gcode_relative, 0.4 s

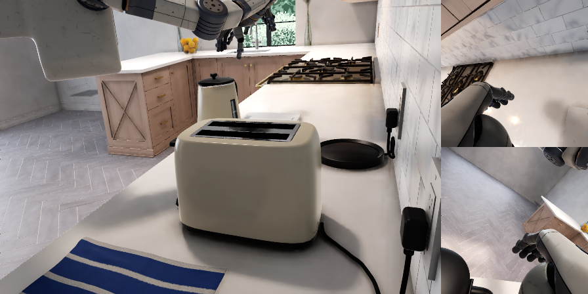R 467 2 282, -11 24 -97, -36 90 26, 75, tips 15 2 124, 21 91 125, 4 91 125, -12 93 122, -27 94 107. L 636 88 339, 3 -1 -100, -100 -1 -3, 96, tips 15 12 123, 21 -106 124, 4 -106 125, -13 -107 122, -28 -104 102. Camera -28 -1101 383, 34 87 -34, 92 -39 -8

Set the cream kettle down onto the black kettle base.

T1 G91 G1 X-0.1 Y0.3 Z-18.1 A0.0 B0.0 C0.0 S74.5
T2 G91 G1 X-0.1 Y-0.5 Z-18.8
